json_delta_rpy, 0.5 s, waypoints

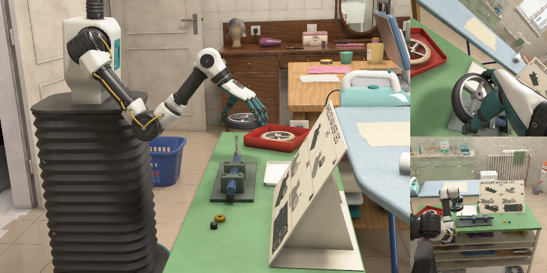R 557 -292 153, 0 0 -100, 98 -18 0, 96, tips 16 -22 118, 22 114 119, 4 111 124, -13 107 121, -28 103 103. Base. Camera 595 -1908 588, -10 95 -29, 100 9 -4

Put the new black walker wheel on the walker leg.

{"arm": {"position": {"x": 0.5, "y": 3.6, "z": 1.2}, "thumb": {"thumb_x": -4.3, "thumb_y": 15.1, "thumb_z": 4.0}, "index": {"index_x": -1.0, "index_y": -22.9, "index_z": 6.0}, "middle": {"middle_x": 1.0, "middle_y": -19.9, "middle_z": 2.9}, "ring": {"ring_x": 1.8, "ring_y": -7.0, "ring_z": 2.0}, "little": {"little_x": 0.0, "little_y": 0.2, "little_z": 0.3}}, "base": {"forward": -2.0, "left": -11.9, "turn_left": -3.7}}
